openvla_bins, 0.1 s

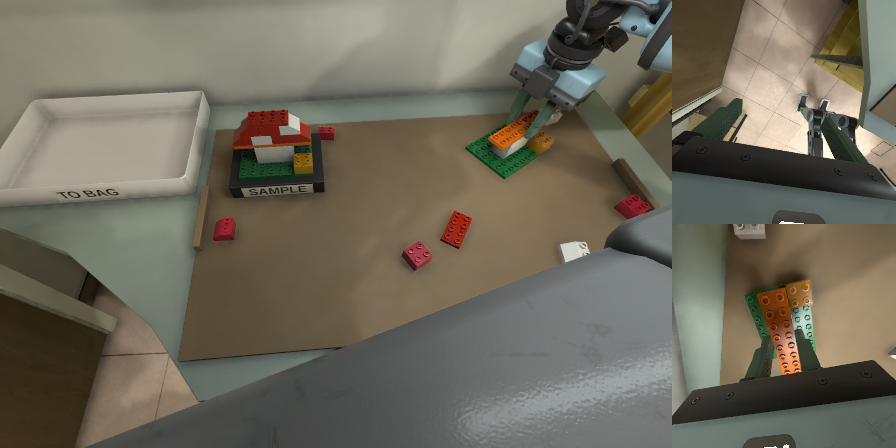R 332 -178 563, -1 52 85, 58 70 -42, 31. L -421 172 266, 0 53 85, 94 -29 18, 110. Base. Head -20 58. Camera 453, 0 -53 -85

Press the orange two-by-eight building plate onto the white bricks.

128 131 133 128 128 128 0 128 128 128 128 128 128 255 128 128 128 128 128
